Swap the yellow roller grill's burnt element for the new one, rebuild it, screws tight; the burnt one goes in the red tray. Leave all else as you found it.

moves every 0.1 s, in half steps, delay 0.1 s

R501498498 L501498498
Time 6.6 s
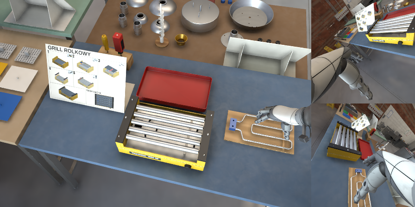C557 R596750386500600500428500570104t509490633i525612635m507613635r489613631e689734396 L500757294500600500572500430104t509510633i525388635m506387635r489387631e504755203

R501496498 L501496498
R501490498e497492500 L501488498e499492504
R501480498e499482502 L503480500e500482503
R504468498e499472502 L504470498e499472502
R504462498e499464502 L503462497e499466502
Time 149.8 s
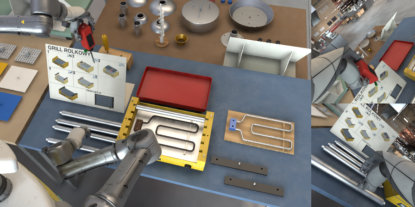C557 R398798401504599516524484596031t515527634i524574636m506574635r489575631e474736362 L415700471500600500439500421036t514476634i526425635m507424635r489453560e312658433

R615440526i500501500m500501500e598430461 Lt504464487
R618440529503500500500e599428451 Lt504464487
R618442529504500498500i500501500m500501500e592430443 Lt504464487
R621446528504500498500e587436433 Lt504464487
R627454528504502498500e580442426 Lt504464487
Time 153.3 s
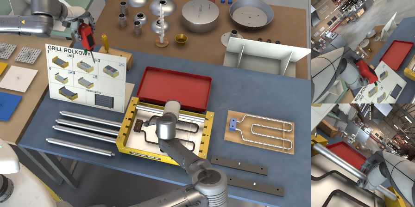C557 R500788429507596527524472593024t515531634i525571635m506571635r489571631e525713316 L415700471500600500439500421036t514476634i526425635m507424635r489453560e311658432

R500502497t501509497i499494498m500497498 Lt504463487
R500504497t502523492i498486496m500493497r500496499 Lt504464487
Rt504535485i498479493m500489496r500493498 Lt504464487
Rt504534485 Lt504464487
Rt504534485i498480492m499490496r500493497 Lt504464487
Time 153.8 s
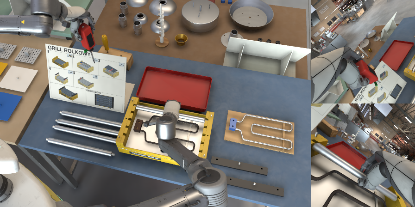C557 R500789429507596527524472593019t516534633i525569635m507569635r489569632e524713317 L415700471500600500439500421036t514476634i526425635m507424635r489453560e311658432

Rt504534485 Lt504463487
R500500497t503534485 Lt504463487
R500492497t503534485m500490497r500494498 Lt504464487
R500480497t503534485 Lt504464487
R500458497t503533486i497481493 Lt504464487
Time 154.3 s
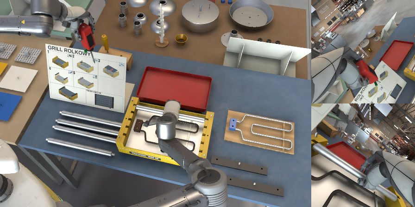C557 R500788429507596527524472593019t516534634i526568635m506569635r489568631e525713316 L415700471500600500439500421036t514476634i526425635m507424635r489453560e311658432

R498440496t503532486i497482493r500495498 Lt504464487
R505442494t503531487i497483494m500492497e504454498 Lt504463487
R515456489t503530488e505462494 Lt504463487
R538470480t503530488r500496499e510470479 Lt504464487
R567476468497500500500t503530488i498483494 Lt504464487
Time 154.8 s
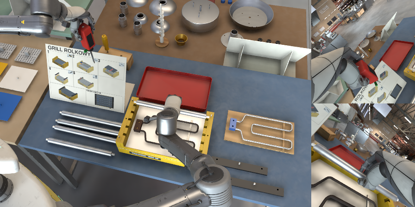C557 R501777428507596527524472593019t516534634i525568635m507569635r489568631e526704315 L415700471500600500439500421036t514476634i526425635m507424635r489453560e311658432

R586476459496500502500t502529488i498484494 Lt504464487
R594476452496500502500t502529488 Lt504463487
R597474452t502529488 Lt504463487
R599474453497500500500t502529488e506460460 Lt504464487
R596474454496500502500t502529488 Lt504464487
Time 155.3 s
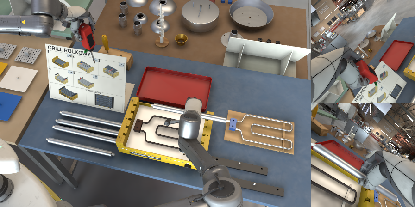C557 R524771418506597525524474594019t516534634i525568635m507569635r489568631e530696301 L415700471500600500439500421036t514476634i526425635m507424635r489453560e311658432

R598472455t502529488 Lt504464487
R599474453497502500500t502529488 Lt504463487
R597474452496502499500t502529488 Lt504463487
R596474454494500500500t502529488 Lt504464487
R596474454t502529488 Lt504464487
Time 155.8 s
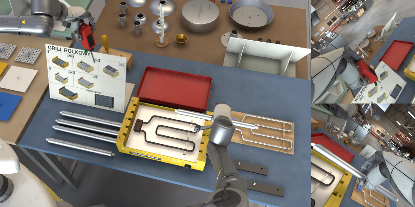C557 R550766407506598521525478594019t516534634i525568635m507569635r489568631e530684292 L416700471500600500439500421036t514476634i526425635m507424635r489453560e311658432

R595474455497500500500t502529488 Lt504464487
R596474454496502499500t502529489 Lt504463487
R595472455496502499500t502529489e491482535 Lt504463487
R593472457t502529489e498506527 Lt504464487
R581482459497500500500t502529489e504526520 Lt504464487
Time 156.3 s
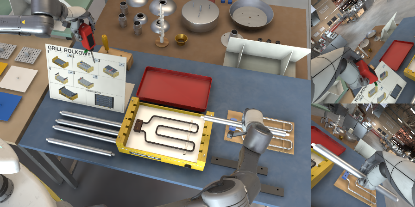C557 R577759395505598519525481595019t516534634i525568635m507569635r489568631e527674296 L416700471500600500439500421036t514476634i526425635m507424635r489453560e311658432

R562492469497500500500t502529489i498484495e507536517 Lt504464487
R534522479497502500500t502528489e511550512 Lt504463487
R511552491t501528489i498485495e513566503 Lt504463487
R501580496t501527489m499493497e515584505 Lt504464487
R500596497498500499500t501527489e509590514 Lt504464487
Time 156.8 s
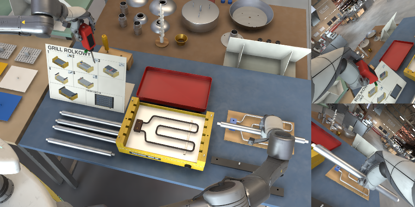C557 R591763388504599516525483595019t516534634i524568635m507569635r489568631e529683297 L416700471500600500439500421036t514476634i526425635m507424635r489453560e311658432

R497606497t501527489e504594520 Lt504464487e506500502
R497606497t501527489e499596523 Lt504463487e506500502
R497602497t501528489e495594524 Lt504463487
R496596499t501528489i499484494 Lt504464487
R496574499t501528489 Lt504464487
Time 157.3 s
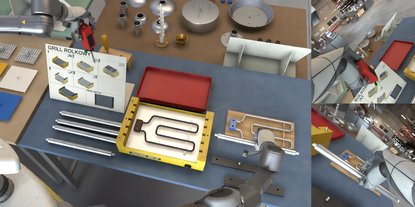C557 R591791388504599515525485596019t516534634i524569635m506569635r489568631e530706300 L416700471500600500439500421036t514476634i526425635m507424635r489453560e311658432

R496546499t501528489 Lt504464487
R496520499t501528489 Lt504463487
Rt501528489 Lt504463487
R497496497500500500500t500528489 Lt504464487
Rt500528489 Lt504464487
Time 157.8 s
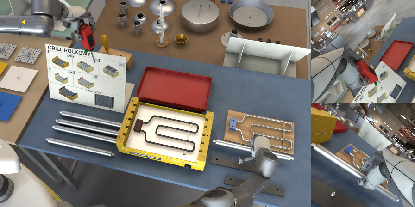C557 R591803388504599515525484596019t516534634i525568635m506569635r489568631e528717303 L416700471500600500439500421036t514476634i526425635m507424635r489453560e311658432

Rt500528489 Lt504464487
Rt500528489 Lt504463487
Rt500528489 Lt504463487
R494494498t500528489 Lt504464487
R491494498t500528489 Lt504464487
Rt500528489 Lt504464487
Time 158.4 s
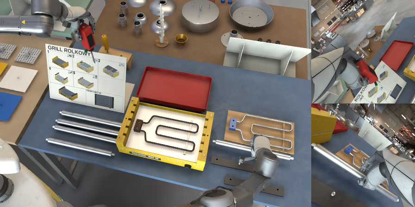C557 R591803388504599515525484596019t516534634i525568635m506569635r489568631e528717303 L416700471500600500439500421036t514476634i526425635m507424635r489453560e311658432

Rt500528489 Lt504463487
Rt500528489 Lt504463487
Rt500528489 Lt504464487
R497498497t500528489 Lt504464487
R495508496500498503500t500528489 Lt504464487
R494518495t500528489 Lt504463487
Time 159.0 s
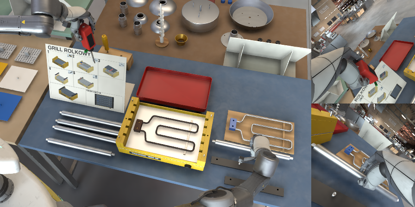C557 R591804388504599515525484596019t516534634i525568635m506569635r489568631e528717303 L416700471500600500439500421036t514476634i526425635m507424635r489453560e311658432

R494526495500498503500t500528489 Lt504463487
R495526496502498501500t499528489 Lt504464487
R494520498502498501500t499528489 Lt504464487
R495514496t499517494i499491497m500496498r500498499 Lt504464487
R497506497t500503500i500498500m500499500r500499500 Lt504463487
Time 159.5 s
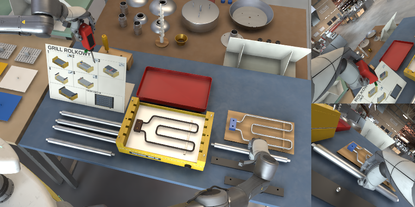C557 R590811388501599516523485596019t516534634i525568635m506569635r489568631e526725306 L416700471500600500439500421036t514476634i526425635m507424635r489453560e311658432

R495500496t500499500i500501500m500501500r500501500 Lt504463487
Lt504464487
Rt500500499i500501500m500501500r500501500 Lt504464487
Ri500501500m500501500r500502500 Lt504464487
Rt500497500i500504500m500504500r500504500 Lt504463487
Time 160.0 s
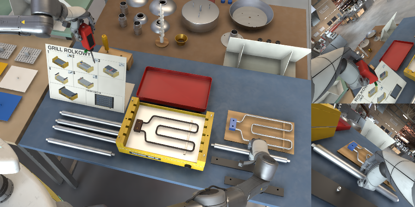C557 R591811388501599516523484596023t515531634i525570636m506570635r489569631e525727307 L416700471500600500439500421036t514476634i526425635m507424635r489453560e311658432

Rt499494500i500506500m500505500r500506500 Lt504463487
Rt499495500i500504500 Lt504464487
Rt500498500i500501500m500501500 Lt504464487
R495492496 L497492497t504464487
R495486496 L497486497t504463487
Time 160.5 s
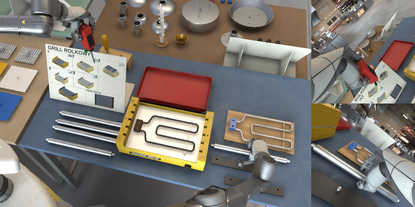C557 R590812388501599516523485596033t515526634i525575636m506575635r489575631e525727307 L416700471500600500439500421036t514476634i526425635m507424635r489453560e311658432

R495480496 L497482497t504463487
R495478496 L500482497t504464487
R494464498 L500486497t504464487
R490450499 Lt504464487
R467450498 Lt504463487
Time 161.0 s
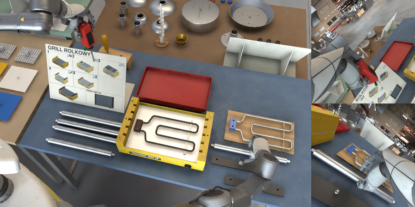C557 R590805388502599516523484596032t515526634i525575635m506575635r489575631e527721304 L416697471500600500439500421036t514476634i526425635m507424635r489453560e312657432

R436462500499502502500 Lt504463487
R411472505496502502500 Lt504464487
R400478508 Lt504464487
R415484506 Lt504464487
R444490504499500502500 Lt504463487
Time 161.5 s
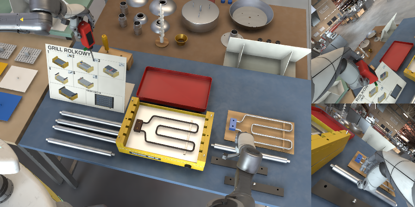C557 R571797389502599514525486596032t515526634i525575635m506575635r489575631e531705293 L416697471500600500439500421036t514476634i526425635m507424635r489453560e312657432

R470496501 L498496499t504463487
R487498499 Lt504464487
Lt504464487
Lt504464487
Lt504463487
Lt504463487
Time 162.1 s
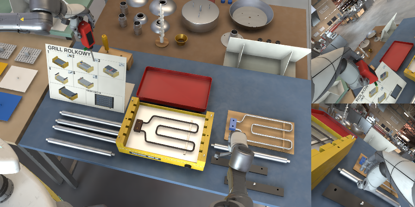C557 R566796390501599513525487596032t515526634i525575635m506575635r489575631e532703290 L416697471500600500439500421036t514476634i526425635m507424635r489453560e312657432

L497496497t504464487
R498500499 L496496499t504464487
Lt504464487
Lt504463487
R498498499 Lt504463487
Lt504464487
Lt504464487 B501499501
Lt504464487 B509494503
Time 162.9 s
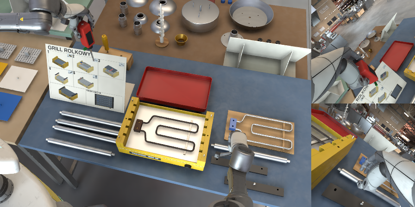C557 R566797390501599513525487596032t515526634i525575635m506575635r489575631e532703290 L415697471500600500439500421036t514476634i526425635m507424635r489453560e311657432

Lt504463487 B521485508
Lt504463487 B532477512
Lt504464487 B538472515
Lt504464487 B540471515
L497494495t504464487 B536473513
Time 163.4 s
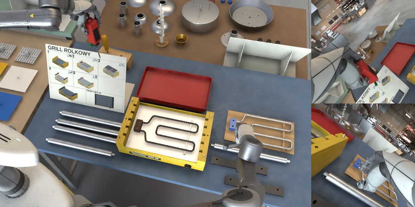C557 R577797401501599513522487597032t515526634i525575635m506575635r489575631e546704301 L424697477500600500442500419036t514476634i526425635m507424635r489453560e322657435

Lt504463487 B528480510
Lt504463487 B516489507
Lt504464487
Lt504464487
Lt504464487
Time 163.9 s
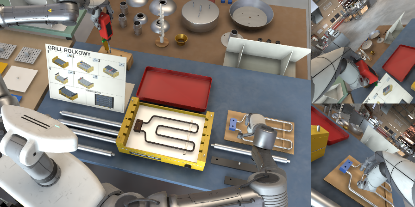C557 R588797412500599513518487597032t515526634i525575635m506575635r489575631e561703309 L433697483500600500445500417036t514476634i526425635m507424635r489453560e331657436

Lt504463487
Lt504463487
Lt504463487
Lt504464487
R495494496 Lt504464487
